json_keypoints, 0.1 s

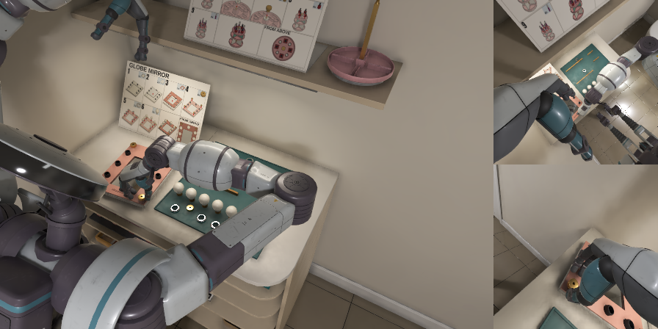R 494 162 49, 0 0 -100, -18 98 0, 40, tips 22 26 154, 34 86 155, 9 86 154. L 574 154 588, -68 0 -74, -71 27 65, 119, tips 21 14 152, 30 -130 154, 6 -130 154. Base. Camera -89 -512 1017, 65 28 -70, 42 -91 3
{"right": {"points": [493.9, 161.8, 169.4, 499.7, 132.5, 49.4, 489.0, 191.4, 49.4], "thumb": [22.3, 25.8, 154.0], "index": [34.2, 85.9, 154.9], "middle": [9.2, 86.2, 154.2]}, "left": {"points": [655.3, 154.1, 676.0, 524.9, 172.6, 632.7, 623.6, 134.8, 542.4], "thumb": [21.4, 13.6, 151.9], "index": [29.9, -129.6, 153.6], "middle": [5.8, -130.2, 154.5]}, "base": [0.0, 0.0, 0.000]}

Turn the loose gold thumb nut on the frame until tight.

{"right": {"points": [495.3, 155.0, 169.4, 500.7, 126.8, 49.4, 490.4, 183.2, 49.3], "thumb": [22.3, 28.8, 153.0], "index": [34.2, 85.1, 154.9], "middle": [9.3, 86.3, 154.2]}, "left": {"points": [655.8, 154.2, 675.7, 525.4, 172.6, 632.3, 624.1, 134.9, 542.1]}, "base": [0.2, 0.1, 0.000]}
